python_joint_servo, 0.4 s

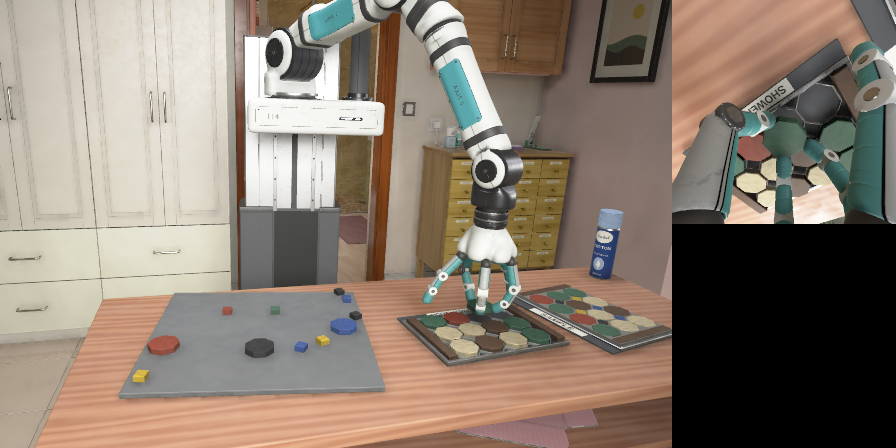R joints -36 64 85 0 31 24, 526 341 42, 0 -1 -100, 98 22 -1, 42, tips 0 -28 147, 96 -31 141, 17 24 146, -17 24 146, -96 -31 141. Torso joints 861. Base. Camera 1347 -52 412, -96 13 -26, 13 99 4
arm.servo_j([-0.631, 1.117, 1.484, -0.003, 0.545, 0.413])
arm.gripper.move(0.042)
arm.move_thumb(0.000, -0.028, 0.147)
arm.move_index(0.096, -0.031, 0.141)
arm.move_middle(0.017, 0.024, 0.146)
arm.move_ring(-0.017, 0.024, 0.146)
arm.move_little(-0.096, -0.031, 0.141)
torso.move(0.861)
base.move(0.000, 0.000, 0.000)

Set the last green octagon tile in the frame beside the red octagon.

arm.servo_j([-0.630, 1.131, 1.478, -0.005, 0.532, 0.409])
arm.gripper.move(0.028)
arm.move_thumb(0.000, -0.024, 0.145)
arm.move_middle(0.015, 0.020, 0.145)
arm.move_ring(-0.015, 0.020, 0.145)
